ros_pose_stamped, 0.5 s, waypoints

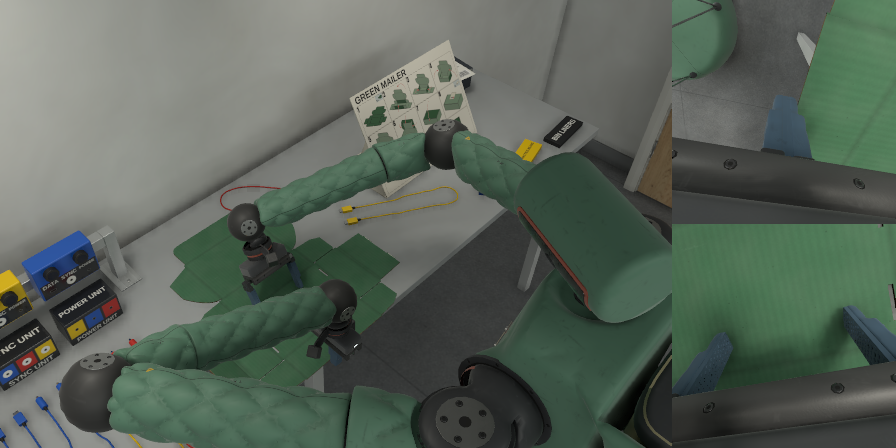R 714 42 18, -47 0 -88, 0 100 0, 110. L 496 69 11, 0 -1 -100, 100 0 0, 0. Base. Camera -109 674 1296, 50 -50 -71, -71 -70 0
right_pose: {position: {x: 0.7137, y: 0.0420, z: 0.0180}, orientation: {x: -0.001, y: -0.970, z: -0.001, w: 0.242}}
right_gripper: {position: 0.1099}
left_pose: {position: {x: 0.4964, y: 0.0691, z: 0.0105}, orientation: {x: 0.708, y: 0.706, z: -0.002, w: 0.002}}
left_gripper: {position: 0.0000}
base: {forward: 0.0000, left: 0.0000, turn_left: 0.000}

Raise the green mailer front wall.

right_pose: {position: {x: 0.7129, y: 0.0388, z: 0.0095}, orientation: {x: -0.002, y: -0.971, z: 0.000, w: 0.240}}
right_gripper: {position: 0.1100}
left_pose: {position: {x: 0.5042, y: 0.0691, z: 0.0156}, orientation: {x: 0.708, y: 0.706, z: -0.002, w: 0.003}}
left_gripper: {position: 0.0004}
base: {forward: 0.0000, left: -0.0001, turn_left: -0.001}
